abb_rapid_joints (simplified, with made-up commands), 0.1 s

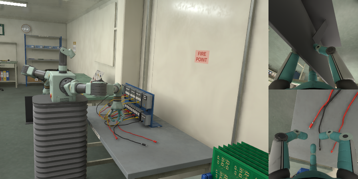R joints 119 73 -123 128 123 -105 91, 353 -386 125, -1 -12 -99, 100 -9 0, 34, tips 0 -25 132, 22 13 133, -22 12 133. L joints 79 147 -107 112 -123 67 -136, -65 677 51, -2 25 -97, 3 -97 -25, 0, tips 0 7 147, 5 -6 146, -4 -6 145. Torso joints 377. Base. Camera -198 -1840 650, 41 89 -18, 91 -41 6
T_ROB_R: MoveAbsJ [119.0,73.1,-122.6,127.8,123.1,-105.2,90.9], v10, fine, tool0;
T_ROB_R: g_MoveTo 34.4;
T_ROB_R: Set_thumb [0.0,-25.3,132.4];
T_ROB_R: Set_index [21.7,12.8,132.8];
T_ROB_R: Set_middle [-21.6,12.5,132.6];
T_ROB_L: MoveAbsJ [78.7,146.6,-107.2,111.6,-122.7,67.4,-135.9], v10, fine, tool0;
T_ROB_L: g_MoveTo 0.0;
T_ROB_L: Set_thumb [0.0,6.8,146.5];
T_ROB_L: Set_index [5.0,-5.9,146.3];
T_ROB_L: Set_middle [-3.8,-6.3,145.1];
Set_torso [376.8];
Set_base [0.0,0.0,0.0];

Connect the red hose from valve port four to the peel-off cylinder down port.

T_ROB_R: MoveAbsJ [116.9,73.5,-122.4,127.9,120.4,-103.1,89.5], v100, fine, tool0;
T_ROB_R: g_MoveTo 29.1;
T_ROB_R: Set_thumb [0.0,-21.4,132.4];
T_ROB_R: Set_index [17.7,10.8,132.8];
T_ROB_R: Set_middle [-18.7,10.5,132.6];
T_ROB_L: MoveAbsJ [78.3,146.9,-106.7,112.0,-122.7,67.6,-135.8], v20, fine, tool0;
T_ROB_L: g_MoveTo 57.5;
T_ROB_L: Set_thumb [0.0,-30.7,114.1];
T_ROB_L: Set_index [-34.7,19.9,97.2];
T_ROB_L: Set_middle [33.9,19.7,99.1];
Set_base [0.0,0.1,0.0];
